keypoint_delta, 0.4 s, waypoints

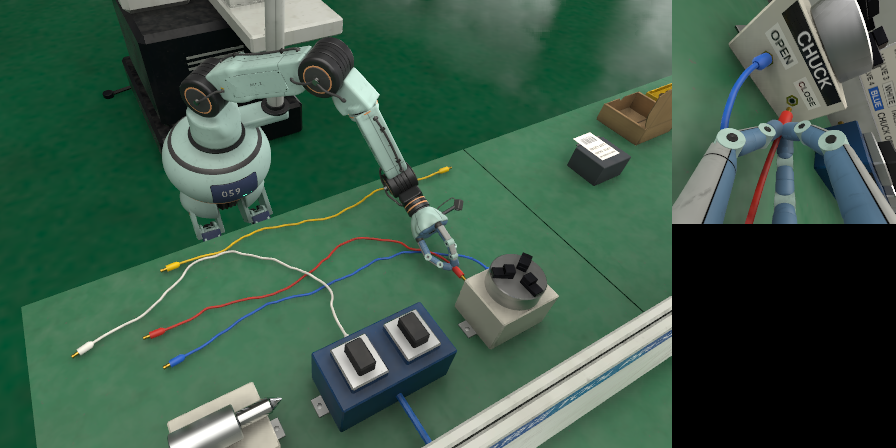R 312 899 692, 47 31 -83, -69 -46 -56, 1, tips 0 -9 147, 5 3 145, -9 7 147. Base. Camera 951, 2 74 67, 100 -3 0

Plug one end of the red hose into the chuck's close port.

R503505497495497497501501502t500507497i496498497m508494495 B500500500
